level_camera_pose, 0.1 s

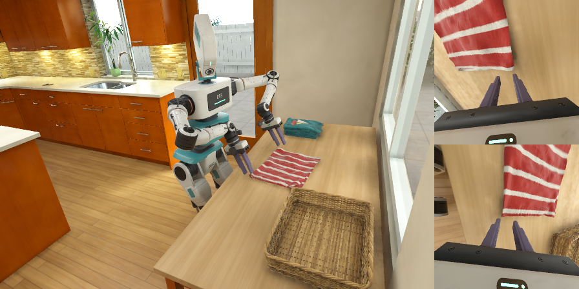R 108 732 1216, 38 91 -19, 70 -41 -59, 36. L 350 732 1533, 43 90 -11, -70 40 59, 36. Base. Camera 1558, -3 42 91, 100 8 0
R527683554538591481570459441036 L587683633543590489430540559036 B500500500

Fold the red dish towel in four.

R527678553531593482568465436039 L589678634538592490432535564039
